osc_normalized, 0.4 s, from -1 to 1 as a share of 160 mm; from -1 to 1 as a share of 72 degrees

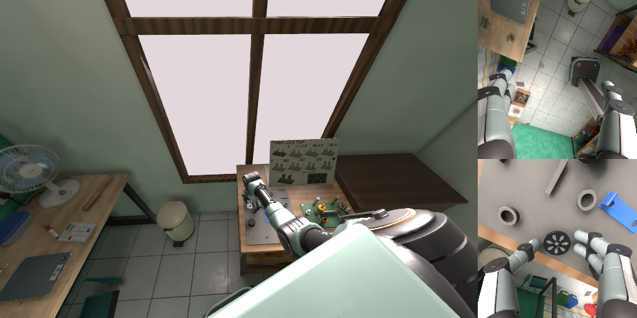R 493 -284 26, -3 -1 -100, -97 -22 3, 49, tips 0 -34 145, 12 33 147, -12 33 147. L 389 453 521, 1 -1 -100, 0 -100 1, 126, tips 0 75 145, 12 -74 147, -12 -74 147. Base. Head -26 46. Camera 126 -33 862, 63 -30 -72, -43 -90 0

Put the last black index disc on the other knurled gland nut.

[0.000, 0.000, 0.000, 0.000, 0.000, 0.000, 0.46, 0.000, 0.034, 0.000, 0.000, -0.038, 0.000, 0.000, -0.045, 0.000, 0.000, 0.000, 0.000, 0.000, 0.000, 0.000, -1.00, 0.000, 0.000, 0.000, 0.000, 0.000, 0.000, 0.000, 0.000, 0.000, 0.000, 0.000, 0.000, 0.000, 0.000]
